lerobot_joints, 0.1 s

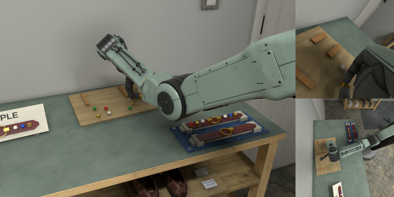R joints 3 48 55 -38 -103 87, 748 -159 875, 0 0 -100, -14 -99 0, 1, tips 22 41 129, 24 69 130, 8 52 84, -13 50 74. Torso joints 598. Base. Camera -10 431 1393, 68 -56 -48, -64 -77 -1
{"j1.pos": 2.9, "j2.pos": 47.5, "j3.pos": 55.2, "j4.pos": -38.2, "j5.pos": -103.2, "j6.pos": 86.5, "grip.pos": 1, "thumb_x.pos": 21.9, "thumb_y.pos": 40.7, "thumb_z.pos": 128.7, "index_x.pos": 24.4, "index_y.pos": 68.5, "index_z.pos": 130.3, "middle_x.pos": 8.5, "middle_y.pos": 52.5, "middle_z.pos": 83.5, "ring_x.pos": -13.3, "ring_y.pos": 49.6, "ring_z.pos": 74.3, "t1.pos": 598.5, "forward.pos": 0.0, "left.pos": 0.0, "turn_left.pos": 0.0}

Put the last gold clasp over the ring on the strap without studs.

{"j1.pos": 3.5, "j2.pos": 42.2, "j3.pos": 66.9, "j4.pos": -38.6, "j5.pos": -104.4, "j6.pos": 77.3, "grip.pos": 0, "thumb_x.pos": 22.2, "thumb_y.pos": 41.9, "thumb_z.pos": 127.5, "index_x.pos": 24.4, "index_y.pos": 66.7, "index_z.pos": 129.4, "middle_x.pos": 8.4, "middle_y.pos": 52.4, "middle_z.pos": 84.2, "ring_x.pos": -13.3, "ring_y.pos": 49.6, "ring_z.pos": 75.3, "t1.pos": 598.5, "forward.pos": 0.1, "left.pos": 0.1, "turn_left.pos": 0.0}
